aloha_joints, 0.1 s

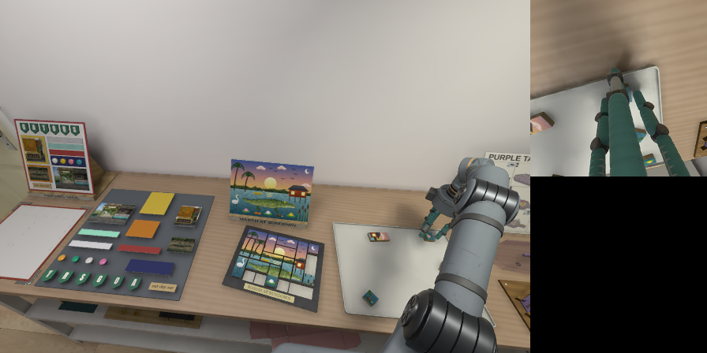R joints 43 -12 68 46 -22 78 -82, 605 -370 27, -1 0 -100, 49 -87 -1, 49. Torso joints 776. Base. Camera 23 178 776, 73 8 -67, 11 -99 0
[0.755, -0.209, 1.193, 0.802, -0.386, 1.363, -1.437, 0.39, 0.776, 0.000, 0.000, 0.000]

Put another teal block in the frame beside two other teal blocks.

[0.750, -0.202, 1.202, 0.783, -0.391, 1.375, -1.444, 0.29, 0.776, 0.000, 0.000, 0.000]
